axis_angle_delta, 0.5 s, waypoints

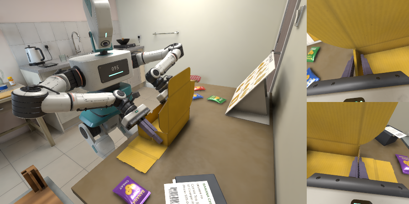R 544 -129 27, 81 8 -57, 9 -100 0, 2. L 536 103 33, 63 18 -76, 8 -98 -17, 24. Camera 849 -502 451, -59 67 -45, 78 63 -7

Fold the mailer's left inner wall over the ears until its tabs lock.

right position: 0.0 0.0 0.0; rotation: 0.39 0.92 0.04 0.2; gripper: 0.0
left position: 0.0 0.1 -0.1; rotation: 0.76 0.21 -0.61 0.4; gripper: 0.0
